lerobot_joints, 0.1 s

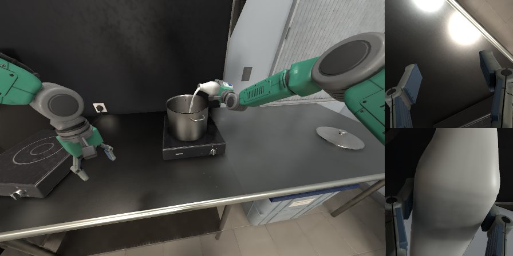R joints 114 14 25 69 -18 38 85, 849 -235 243, 98 18 -1, 4 -16 99, 70. L joints 150 17 19 119 -37 -42 91, 430 249 153, 0 0 -100, -80 60 0, 72. Torso joints 385. Base. Camera 134 -12 485, 81 -10 -58, -12 -99 0
{"right_j1.pos": 113.5, "right_j2.pos": 13.8, "right_j3.pos": 25.1, "right_j4.pos": 69.1, "right_j5.pos": -17.8, "right_j6.pos": 37.8, "right_j7.pos": 84.7, "right_grip.pos": 61, "left_j1.pos": 150.4, "left_j2.pos": 16.7, "left_j3.pos": 18.7, "left_j4.pos": 119.4, "left_j5.pos": -36.8, "left_j6.pos": -41.5, "left_j7.pos": 91.5, "left_grip.pos": 62, "t1.pos": 384.8, "forward.pos": 0.0, "left.pos": 0.0, "turn_left.pos": 0.0}

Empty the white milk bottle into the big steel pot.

{"right_j1.pos": 114.1, "right_j2.pos": 13.3, "right_j3.pos": 24.2, "right_j4.pos": 69.5, "right_j5.pos": -17.5, "right_j6.pos": 38.4, "right_j7.pos": 83.2, "right_grip.pos": 52, "left_j1.pos": 150.5, "left_j2.pos": 16.7, "left_j3.pos": 18.7, "left_j4.pos": 119.6, "left_j5.pos": -36.8, "left_j6.pos": -41.4, "left_j7.pos": 91.5, "left_grip.pos": 62, "t1.pos": 385.0, "forward.pos": 0.0, "left.pos": -0.1, "turn_left.pos": 0.0}
